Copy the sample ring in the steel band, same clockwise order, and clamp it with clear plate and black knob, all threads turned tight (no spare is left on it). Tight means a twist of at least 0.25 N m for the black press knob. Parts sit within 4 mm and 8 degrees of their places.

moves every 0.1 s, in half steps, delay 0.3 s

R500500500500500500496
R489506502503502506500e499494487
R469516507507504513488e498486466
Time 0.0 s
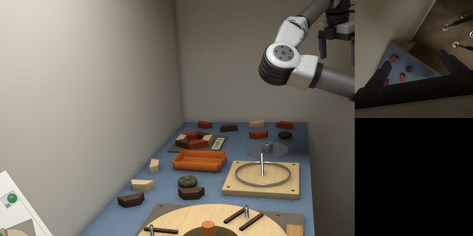C516 R627553554513597520549512414110e562540489

R437532515508508523500e496492457
R406546522507512534486e491508461
R389556527504516540500e496496452
R382558525500516541491e499490452
R380556524492516538500e498498472
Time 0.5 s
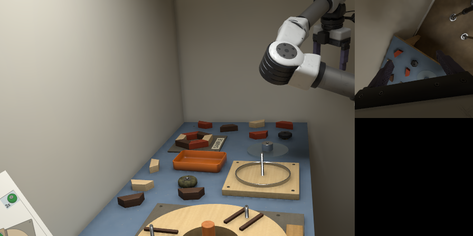C516 R617558556501597524543521412091e562538483

R382558523483516535492e496510493
R383560521475516532500e498508507
R389560519469514526495
R403556516468512519500
R423556511471510513500
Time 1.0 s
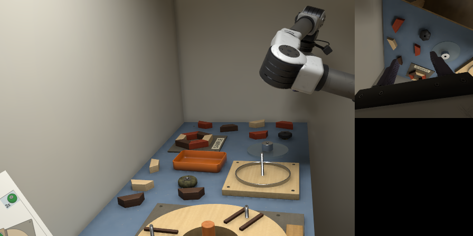C516 R585573562472594518520524405072e561539475

R447554508478506509500
R472550505486502505500
R487540504
R496530501
R500516500
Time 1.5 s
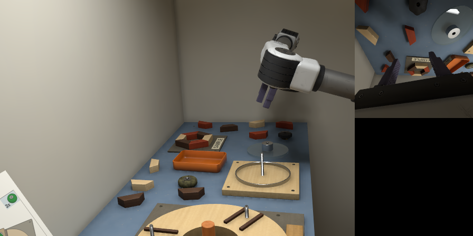C516 R565588565461592498510502400067e561541481

R501506499
R500502500500502500500
R500500500
R500500500500500500495
R500506500
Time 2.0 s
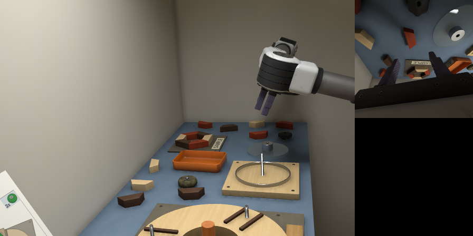C516 R564594565460592496510500400067e560544482

R499516501500500500485
R496534501
R493554501500502500492
R493564501
R494564503503502500500
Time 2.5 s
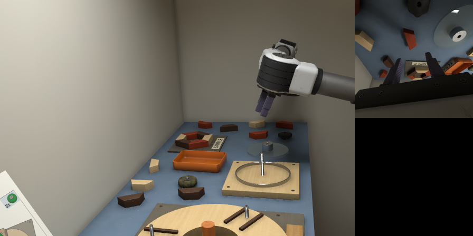C516 R563596565460592496509500400052e560544482

R496554501
R497542500500502500500e493530498
R500528500e496520501
R500516500
R500506500
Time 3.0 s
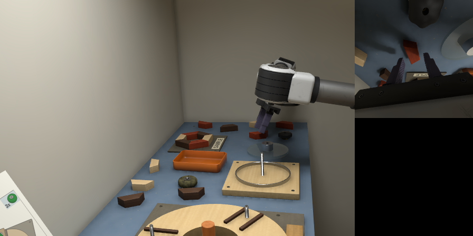C516 R562612565460592498508501400044e558551482

hold
R500500500500500500472
hold
hold
hold
hold
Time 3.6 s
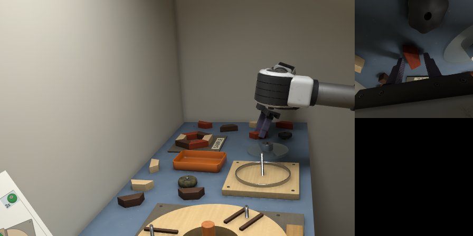C516 R562615565460592498507501400044e557554482

hold
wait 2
R500482500
R500462500
R499438496
R495424486503500500500
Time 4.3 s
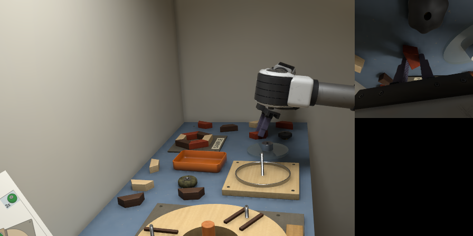C516 R562615565460592498507500400025e557554482

R489428464506498500500
R484444441508498500500
R476464416510498499500e501500395
R470480397510496499500
R466490384507494499500
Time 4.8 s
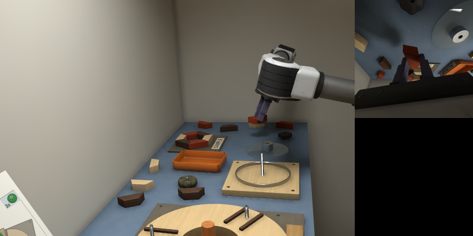C516 R560598560460592500508504400025e559546476

R466492378504494499500
R465492377501494499500
R466494376497492500500e547520380
R466494376494492500500
R468494377492490500500
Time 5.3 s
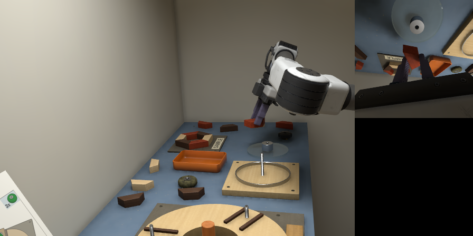C516 R552593530460592506511511401025e562548443

R469494387489490500500
R474494404487492501500e559468440
R481496433490494501500e548460461
R490498457493496501500e529476478
R495500480
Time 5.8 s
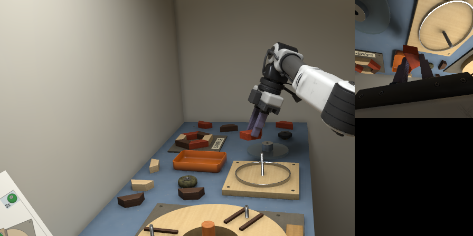C516 R545591501460592498518506402025e577552414

R497500494499500499500
hold
hold
R501506501
R503516503
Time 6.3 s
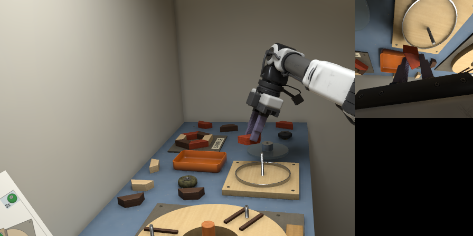C516 R542591490460591492521501402025e584547408

R504530502500498500500
R507542502
R506548503
R507546504
R504536502500498500500
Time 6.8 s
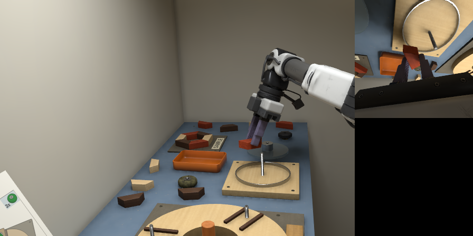C516 R543596491461592492522500402025e583548408

R501526499
R502520496
R503516494
R503512494
R502512496
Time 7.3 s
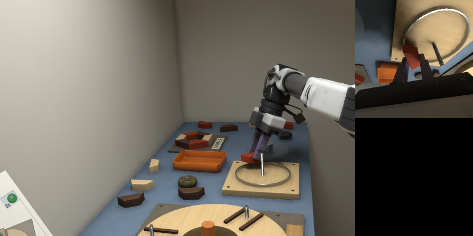C516 R544606491461592491523500403025e582552408

R499512499
R499512499
R500510500
R500506500500500500511
hold
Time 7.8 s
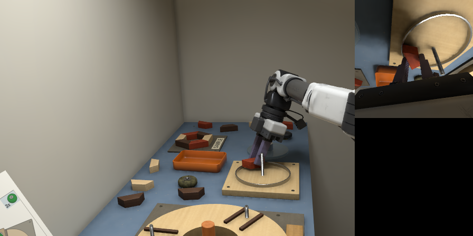C516 R544609490461592491523501403025e583554407

R500502500
hold
hold
hold
hold
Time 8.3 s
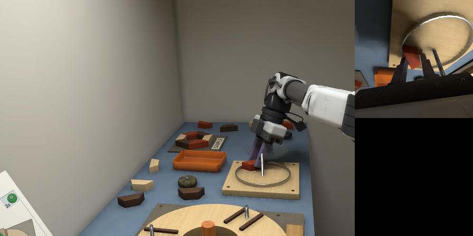C516 R544611490461592491523500403036e583555407

hold
R500478500
R501456504
R509438519501506499500
R520436539503512497505e487478521
R537458575506522497500e467488538
R551486605507532499509e450496560
R557498619507536499500e442498576
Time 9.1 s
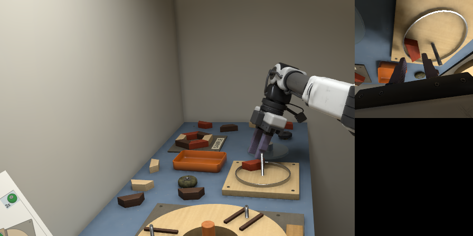C516 R545604491461592491523501403036e583551408

R559500620506536500506e443496586
R559500620506534500500
R559500620503534500504
R559500620501534501500
R561500618501534501504
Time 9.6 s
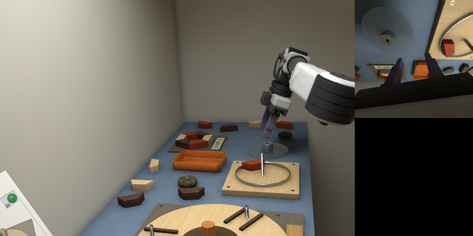C516 R558597518462592508494506400049e570548425

R559500617501534501500
R559500617500534503504e481498621
R559500617498534504500
R561502615496534504504
R561500615496534504500
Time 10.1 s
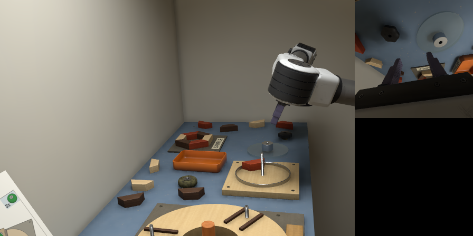C516 R573597551465592520464507407057e560545456

R557502611496530504500
R544512585496524504500
R528524553497516503500
R512526524
R501522507
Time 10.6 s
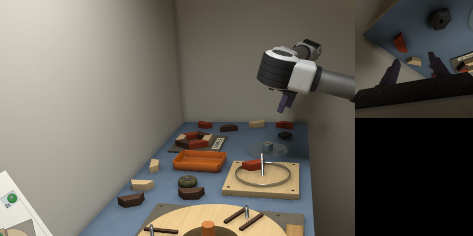C516 R589597582469591526437501422065e562543490

hold
R499504499
hold
hold
R499508499500498500494
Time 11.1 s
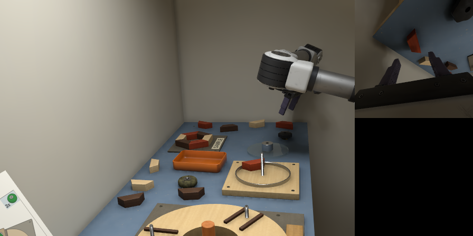C516 R592602589470591527432499427065e563545498

R497518497500496500481
R496532498500494500500e496522504
R494542497500492500479
R497544497
R499538499500498500500
R500524500
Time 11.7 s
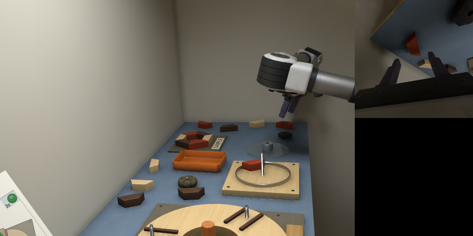C516 R592606589469591526434500425057e563548498

R500512500
hold
hold
R500500500500500500472
hold
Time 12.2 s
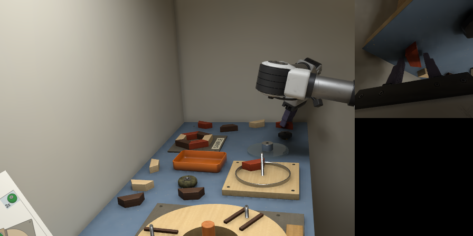C516 R591615588469591526436499423044e562552499

hold
hold
hold
hold
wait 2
R500478500
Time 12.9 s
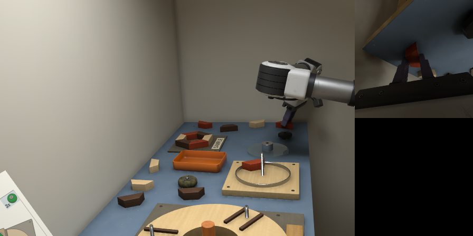C516 R591615588469591526436499423025e562552499

R500452500
R497420497500498500500
R493402490
R486408470501494499500
R476428448503488497500
R466456422504482499500
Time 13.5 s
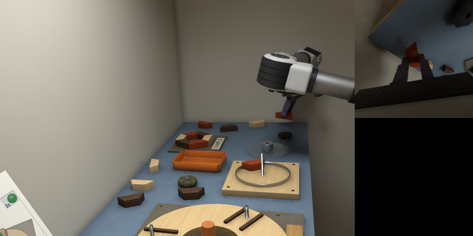C516 R591602588469591526436500423025e563547497

R458478402504478499500e484498400
R453492388504476499500
R450498382503474497500
R451502379502472496500
R452502378502472496500
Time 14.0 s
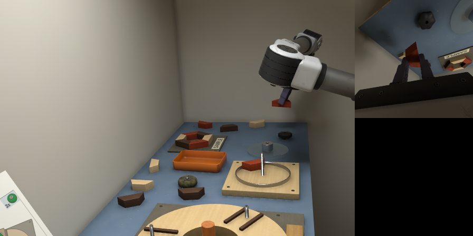C516 R583588569467591525448504415025e561539479

R453502377501472499500
R455502375499472499500
R455502375499472499500e541530377
R455500375499472499500
R456502374497472497500
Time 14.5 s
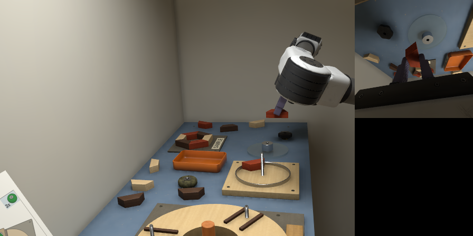C516 R571588536463591518471507405025e563543445

R458502373496472498500
R458502370494472500500
R461500370494472500500e595504406
R464502373494472500500e603488417
R465504380493472501500e593494433
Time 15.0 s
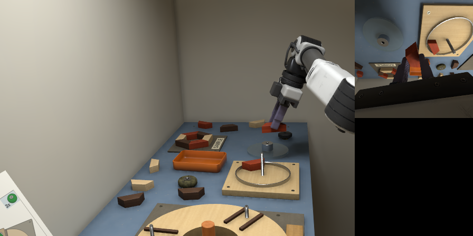C516 R560588502461592507496506400025e578551413

R470516397494476503500
R477528420496482501500
R486542450496488501500
R492552474
R496546490
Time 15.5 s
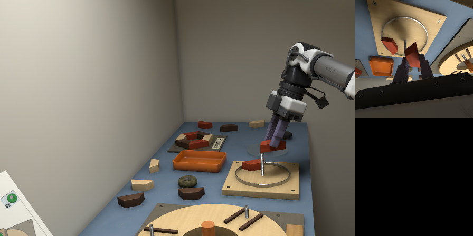C516 R552591471461592493519501402025e602552393

R499532499500500500500
R501516501
hold
hold
hold
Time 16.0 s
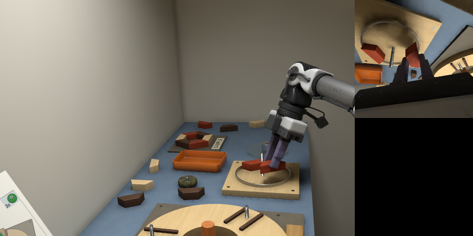C516 R550601466461592490523500403025e607558389

R500506500
R499512499
R500516500
R500520503
R498520504
R498516507
